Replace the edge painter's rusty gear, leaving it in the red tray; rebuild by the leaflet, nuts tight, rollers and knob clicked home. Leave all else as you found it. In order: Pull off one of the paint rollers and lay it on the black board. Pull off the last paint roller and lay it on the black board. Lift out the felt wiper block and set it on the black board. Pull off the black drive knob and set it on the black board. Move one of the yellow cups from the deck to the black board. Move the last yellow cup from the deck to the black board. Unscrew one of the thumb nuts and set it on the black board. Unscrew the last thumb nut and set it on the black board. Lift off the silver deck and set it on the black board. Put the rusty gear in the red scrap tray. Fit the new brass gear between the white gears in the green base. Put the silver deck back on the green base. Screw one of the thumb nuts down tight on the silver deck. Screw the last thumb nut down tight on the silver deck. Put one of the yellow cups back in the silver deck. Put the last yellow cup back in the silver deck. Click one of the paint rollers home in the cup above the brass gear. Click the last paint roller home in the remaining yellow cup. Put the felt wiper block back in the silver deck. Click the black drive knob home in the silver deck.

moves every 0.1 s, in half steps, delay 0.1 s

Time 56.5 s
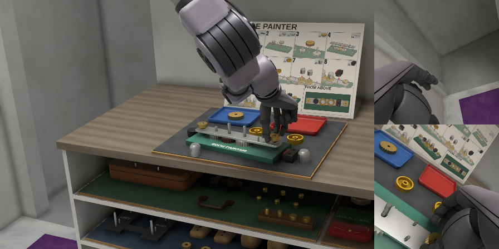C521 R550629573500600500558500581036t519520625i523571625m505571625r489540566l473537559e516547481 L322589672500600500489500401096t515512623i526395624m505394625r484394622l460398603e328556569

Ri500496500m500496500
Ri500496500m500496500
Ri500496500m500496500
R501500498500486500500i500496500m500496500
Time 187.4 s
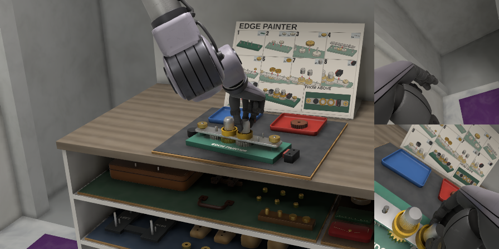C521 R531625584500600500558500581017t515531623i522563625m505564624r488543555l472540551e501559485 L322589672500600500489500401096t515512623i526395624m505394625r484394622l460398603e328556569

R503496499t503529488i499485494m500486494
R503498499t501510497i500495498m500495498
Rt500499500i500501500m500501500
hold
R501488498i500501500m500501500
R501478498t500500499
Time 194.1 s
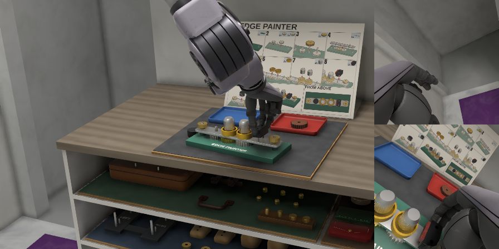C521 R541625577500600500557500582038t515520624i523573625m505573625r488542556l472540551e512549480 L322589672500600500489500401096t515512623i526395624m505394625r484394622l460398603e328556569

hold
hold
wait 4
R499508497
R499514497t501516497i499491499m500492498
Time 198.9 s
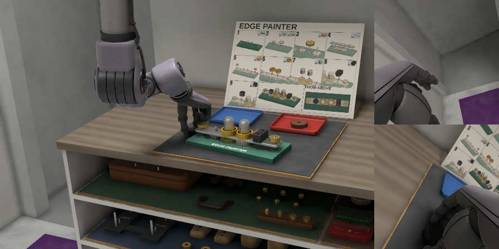C521 R496639614500600500558500581033t515521624i522569626m505569626r489540566l473537559e462571517 L322589672500600500489500401096t515512623i526395624m505394625r484394622l460398603e328556569

R502500501t500505500i499493500m500494500
Rt500500499i500497499m500494499
Rt501511498i500494498m500495498r500500499l500500499
Rt502523494i499490496m500492496r500500497l500500498
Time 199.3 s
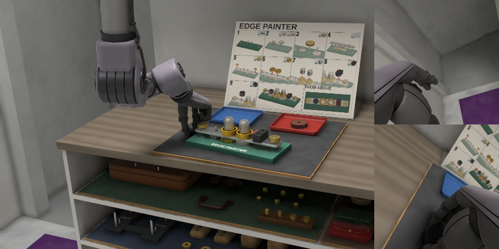C521 R496639614500600500558500581027t515522625i522564626m505564626r489540566l473537559e463571517 L322589672500600500489500401096t515512623i526395624m505394625r484394622l460398603e328556569

Rt503531490i499486495m500488494l500500497
Rr500500497
Rt503529490i499485495m500486494r500500497l500500498
Rl500500498
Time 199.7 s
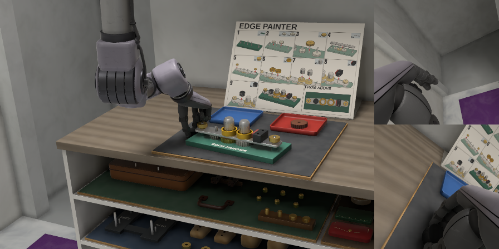C521 R497639614500600500558500581024t515525624i522563625m505564625r489540562l473537557e463571517 L322589672500600500489500401096t515512623i526395624m505394625r484394622l460398603e328556569

R500498500r500500497l500500498
R500494500
R500488500r500501497l500501498
R500482500
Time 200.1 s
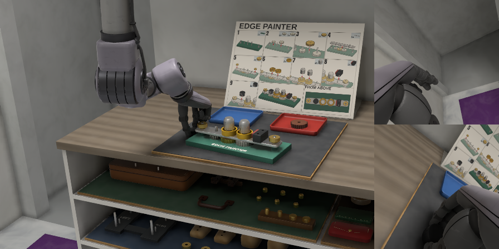C521 R497639614500600500558500581024t515525624i522563625m505564625r489540559l473537554e463571517 L322589672500600500489500401096t515512623i526395624m505394625r484394622l460398603e328556569

R500472500
R503460499r500501499l500501498
R507446492
R517434483
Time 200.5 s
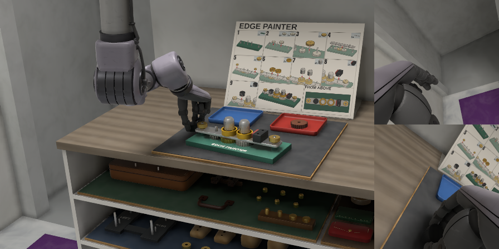C521 R497632613500600500558500581024t515525624i522563625m505564625r488542557l473539552e462571515 L322589672500600500489500401096t515512623i526395624m505394625r484394622l460398603e328556569

R529434470
R541440460r500501499l500501499
R553460447
R556486444
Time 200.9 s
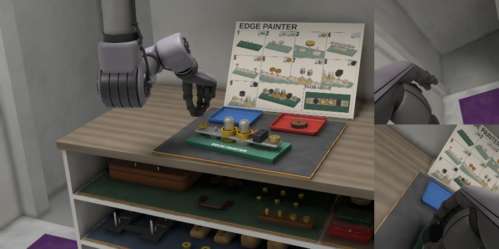C521 R503619607500600500558500581024t515525624i522563625m505564625r488543556l472540551e469571506 L322589672500600500489500401096t515512623i526395624m505394625r484394622l460398603e328556569

R547512450
R535528464
R519532479
R510528491
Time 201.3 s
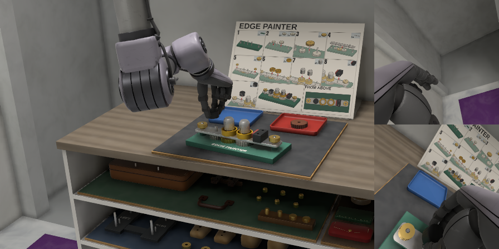C521 R512621597500600500558500581024t515525624i522563625m505564625r488543555l472540550e479569498 L322589672500600500489500401096t515512623i526395624m505394625r484394622l460398603e328556569

R503516497
R500506500
hold
hold
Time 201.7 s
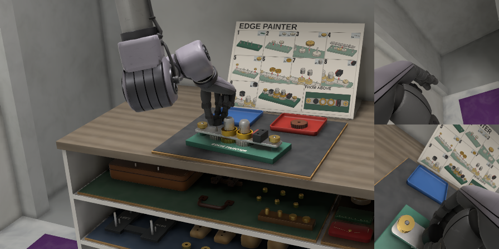C521 R513624597500600500558500581024t515525624i522563625m505564625r488543555l472540550e479569498 L322589672500600500489500401096t515512623i526395624m505394625r484394622l460398603e328556569

R499504504
R500508506
R500510504
R500508500
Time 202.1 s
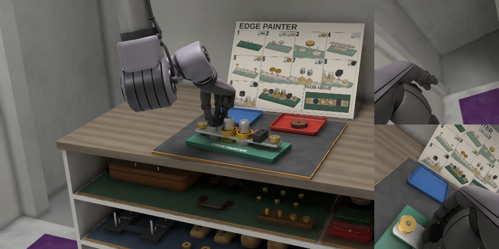C521 R513626598500600500558500581024t515525624i522563625m505564625r488543555l472540550e478569499 L322589672500600500489500401096t515512623i526395624m505394625r484394622l460398603e328556569

R501508498
R500508500
hold
R500502500
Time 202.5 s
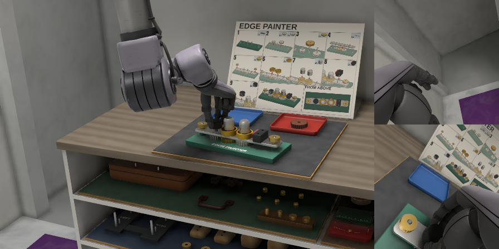C521 R513627597500600500558500581024t514525624i522563625m505564625r488543555l472540550e478569499 L322589672500600500489500401096t515512623i526395624m505394625r484394622l460398603e328556569

hold
hold
R500506500t505539483i498479492m500480490
R500512500t506541482i498478492m500479490
R500512500t506541481i498478491m500479489
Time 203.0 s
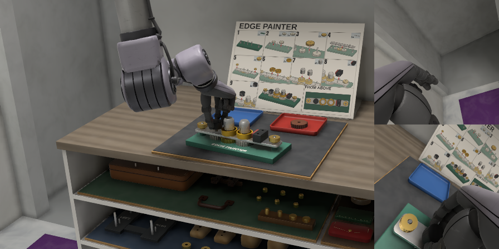C521 R513628597500600500558500581023t515526624i522563625m505564625r488543555l472540550e478569499 L322589672500600500489500401096t515512623i526395624m505394625r484394622l460398603e328556569

R500508500
R500510500
R500514500
R498518499
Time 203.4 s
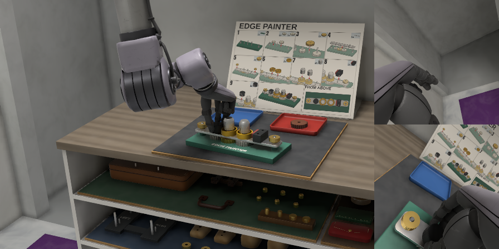C521 R513630598500600500558500581023t515525624i522563625m505564625r488543555l472540550e478569499 L322589672500600500489500401096t515512623i526395624m505394625r484394622l460398603e328556569

R498520499
R499514497
R499504497
R499498497
